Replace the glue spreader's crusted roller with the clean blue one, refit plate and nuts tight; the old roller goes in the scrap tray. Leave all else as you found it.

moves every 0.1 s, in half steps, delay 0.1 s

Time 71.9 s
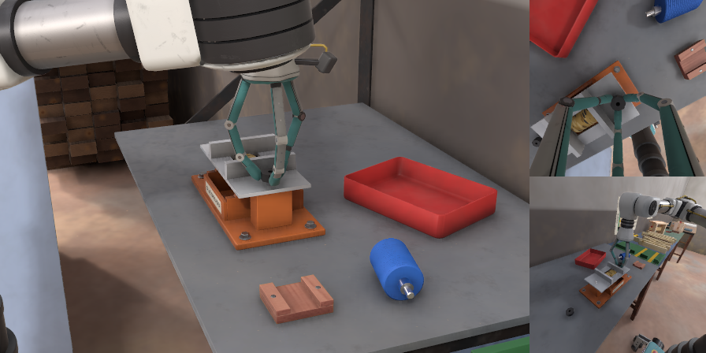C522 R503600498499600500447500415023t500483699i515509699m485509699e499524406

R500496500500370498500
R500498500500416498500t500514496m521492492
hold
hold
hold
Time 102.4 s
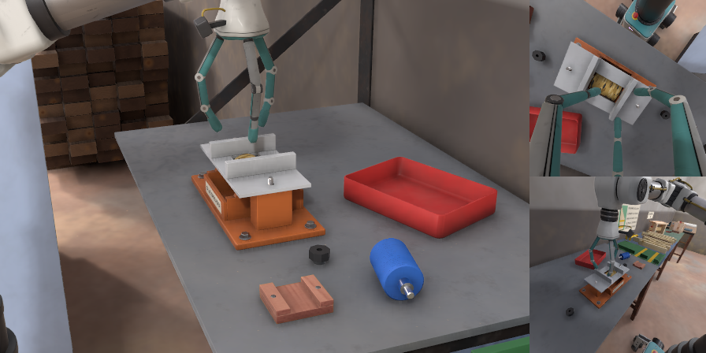C522 R493592528500600500467500595079t500451702i539523701m462522701e500511436

Rt500488500i507504499m494504499
Rt500488500i506504499m494504499
Rt500488499m494503499
Rt500488499
Rt500490499
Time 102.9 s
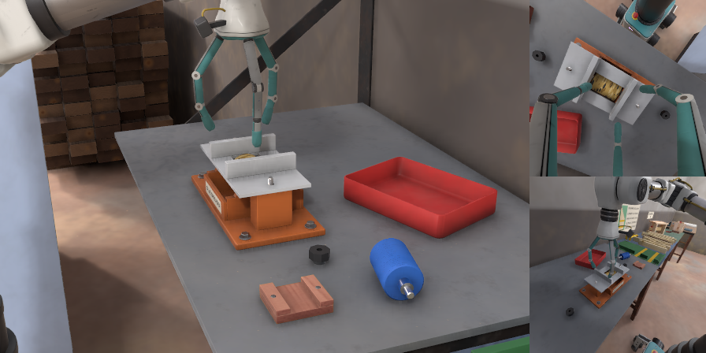C522 R493592528500600500467500595105t500432702i548528700m453527700e500511436

Rt500493500
Rt500494500
Rt500490500
R498500502t500490499
R498502502t500490499
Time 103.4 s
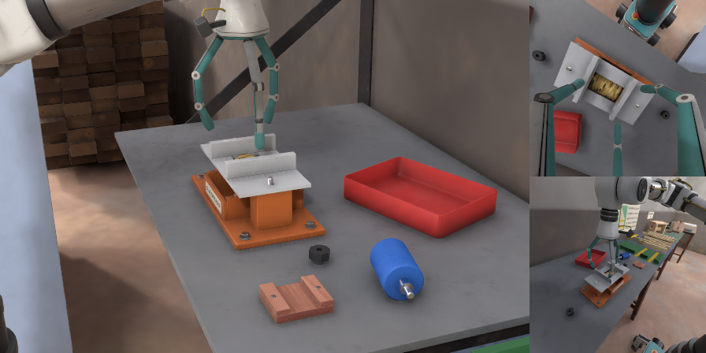C522 R493592528500600500467500595117t500417701i548528700m451528699e500511436

R498504502t500490499
R498510502t500491499e500500500
R500518502t500493499
R500528502
R500534502t500498499
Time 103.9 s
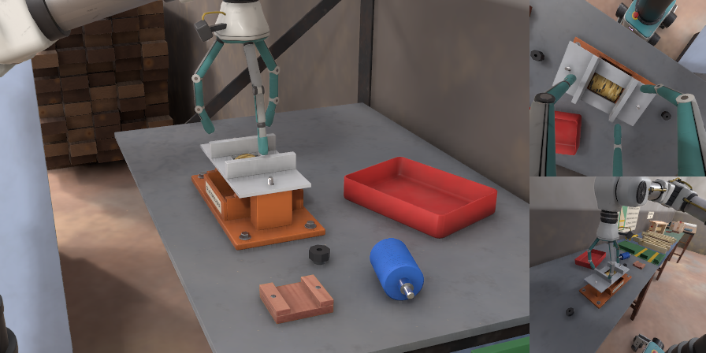C522 R493594528500600500467500595126t500403700i548528700m451528699e500511437

R500536498
R501528494
R501518492
hold
hold
